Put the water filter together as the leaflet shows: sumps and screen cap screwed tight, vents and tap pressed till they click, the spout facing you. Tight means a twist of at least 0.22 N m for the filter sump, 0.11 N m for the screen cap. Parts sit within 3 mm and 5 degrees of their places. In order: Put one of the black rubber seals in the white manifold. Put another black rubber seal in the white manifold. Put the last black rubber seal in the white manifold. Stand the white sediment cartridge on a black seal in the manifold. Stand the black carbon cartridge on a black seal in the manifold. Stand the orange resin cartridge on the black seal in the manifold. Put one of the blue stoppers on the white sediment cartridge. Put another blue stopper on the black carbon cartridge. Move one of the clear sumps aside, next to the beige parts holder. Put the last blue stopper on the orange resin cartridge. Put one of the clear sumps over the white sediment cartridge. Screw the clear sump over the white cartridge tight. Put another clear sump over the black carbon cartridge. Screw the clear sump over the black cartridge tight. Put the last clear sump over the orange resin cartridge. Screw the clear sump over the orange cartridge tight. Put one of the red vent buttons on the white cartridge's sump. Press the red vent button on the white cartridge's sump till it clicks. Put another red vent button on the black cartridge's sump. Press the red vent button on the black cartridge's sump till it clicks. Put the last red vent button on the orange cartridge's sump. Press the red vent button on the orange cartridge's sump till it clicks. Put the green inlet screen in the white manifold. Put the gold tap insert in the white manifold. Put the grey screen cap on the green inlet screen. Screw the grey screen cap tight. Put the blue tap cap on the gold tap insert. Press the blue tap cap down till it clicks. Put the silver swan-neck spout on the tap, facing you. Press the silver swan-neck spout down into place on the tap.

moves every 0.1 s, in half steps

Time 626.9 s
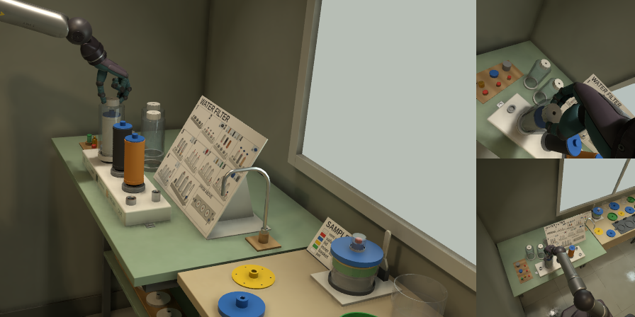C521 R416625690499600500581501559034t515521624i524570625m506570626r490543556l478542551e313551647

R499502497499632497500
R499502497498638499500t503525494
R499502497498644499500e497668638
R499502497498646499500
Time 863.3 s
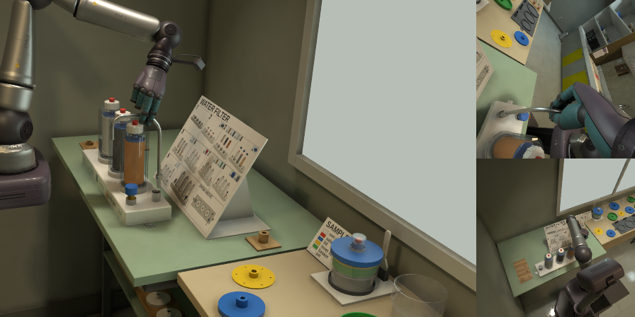C521 R451617619472596496508498400000t515541624i524549625m506549625r490543556l478542551e376544640

hold
hold
Rt501508497
hold
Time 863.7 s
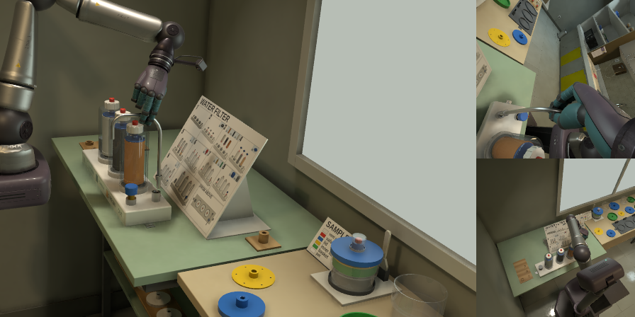C521 R451617619470595496506497400000t515541624i524549625m506549625r490543556l478542551e377545641

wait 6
R499500497
hold
hold
hold
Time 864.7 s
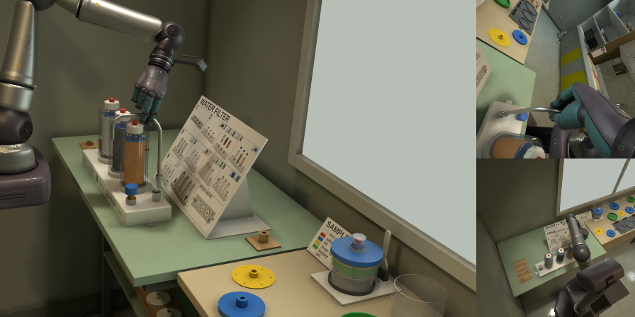C521 R451617619470595496506497400000t515541624i524549625m506549625r490543556l478542551e377545641

hold
hold
R497500496500494500500
R497500496500488500500
R496502496500488500500
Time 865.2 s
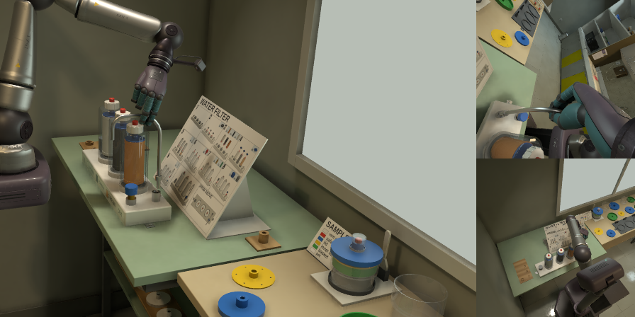C521 R451617619470595494510497401000t515541624i524549625m506549625r490543556l478542551e376544641

R495502493
R495504493
R496504494
R496504494
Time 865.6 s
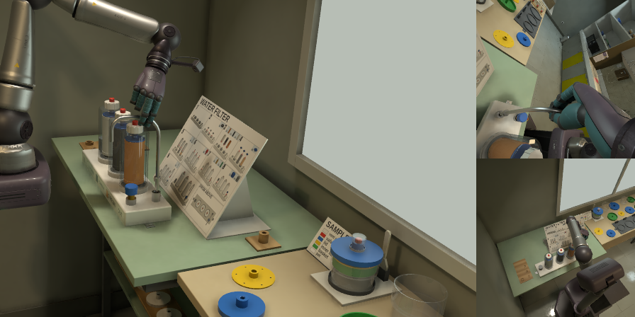C521 R451618618470595494512497401000t515541624i524549625m506549625r490543556l478542551e375544639

R498506495
R497508496
R499510497
R500512500
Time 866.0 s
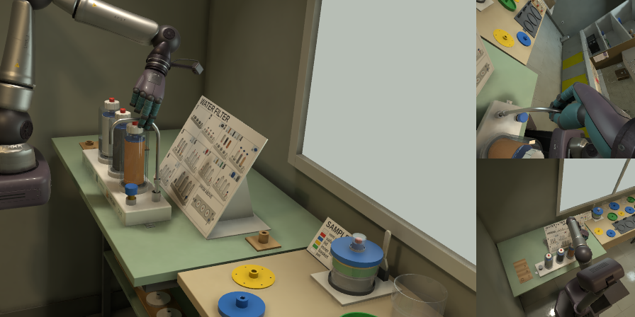C521 R451619618470595494512497401000t515541624i524549625m506549625r490543556l478542551e376544639

R500514500
R502518501
R502520501
R502520501
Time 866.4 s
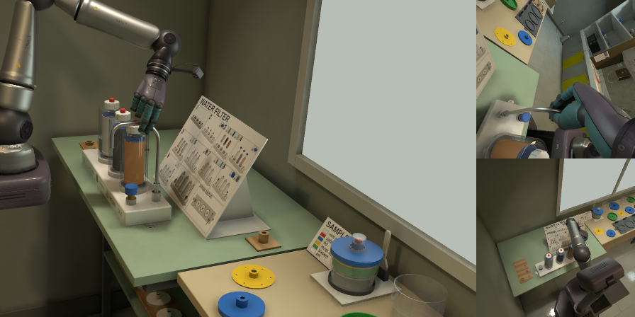C521 R451623618470595494512497401000t515541624i524549625m506549625r490543556l478542551e377545641

R500520500
R498514499
hold
hold
